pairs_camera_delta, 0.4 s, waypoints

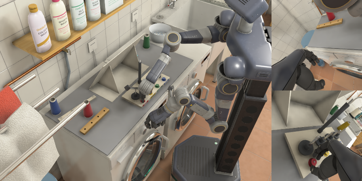R 44 48 1644, 0 71 70, 4 -70 71, 24, tips 15 26 124, 24 65 125, 6 65 125, -10 43 56, -22 42 51. L 105 179 1421, 0 71 70, 98 -12 12, 51, tips 15 -14 124, 24 -80 125, 7 -80 125, -10 -40 66, -21 -39 60. Base. Camera 1229, 0 -72 -70

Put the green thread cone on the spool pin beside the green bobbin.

R: position x=+0 y=-7 z=-8 grip=+1 thumb thumb_x=+1 thumb_y=+1 thumb_z=+0 index index_x=-1 index_y=+1 index_z=+0 middle middle_x=+0 middle_y=+1 middle_z=+0 ring ring_x=+0 ring_y=-2 ring_z=+6 little little_x=+0 little_y=-2 little_z=+5 | L: position x=+0 y=+0 z=+0 rotation rx=-0.1 ry=+0.0 rz=+0.0 grip=-1 thumb thumb_x=+0 thumb_y=+0 thumb_z=+0 index index_x=+0 index_y=+0 index_z=+0 middle middle_x=+0 middle_y=+0 middle_z=+0 ring ring_x=+0 ring_y=+0 ring_z=-1 little little_x=+1 little_y=+0 little_z=+0 | base forward=+0 left=+0 turn_left=+0.0
